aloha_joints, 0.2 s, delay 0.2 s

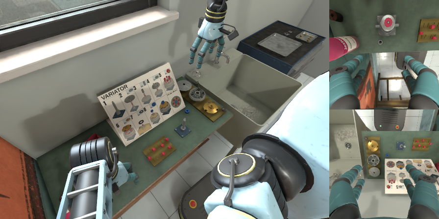R joints 145 15 -128 92 -36 77 138, 438 -53 331, 0 0 -100, -7 100 0, 94, tips 19 -56 132, 19 54 133, -19 54 133, -19 -54 133. L joints 42 120 -57 134 -81 68 -71, 282 421 153, -1 0 -100, 0 -100 0, 85, tips 19 50 131, 19 -51 131, -19 -51 131, -19 51 131. Torso joints 655. Base. Camera 99 391 684, 50 -38 -78, -59 -80 1
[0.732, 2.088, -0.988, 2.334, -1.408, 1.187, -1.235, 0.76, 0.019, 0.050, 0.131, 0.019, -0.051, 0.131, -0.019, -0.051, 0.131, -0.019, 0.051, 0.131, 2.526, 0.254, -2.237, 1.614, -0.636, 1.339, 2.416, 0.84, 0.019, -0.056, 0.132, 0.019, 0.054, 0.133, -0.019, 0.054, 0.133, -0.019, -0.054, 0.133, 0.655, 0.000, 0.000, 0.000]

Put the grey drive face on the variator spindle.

[0.600, 1.895, -1.101, 2.190, -1.624, 1.033, -1.185, 0.47, 0.019, 0.032, 0.131, 0.019, -0.034, 0.131, -0.019, -0.034, 0.131, -0.019, 0.034, 0.131, 2.267, 0.372, -2.244, 1.531, -0.890, 1.293, 2.162, 0.59, 0.019, -0.050, 0.132, 0.019, 0.046, 0.133, -0.019, 0.046, 0.133, -0.019, -0.046, 0.133, 0.655, 0.000, 0.000, 0.000]
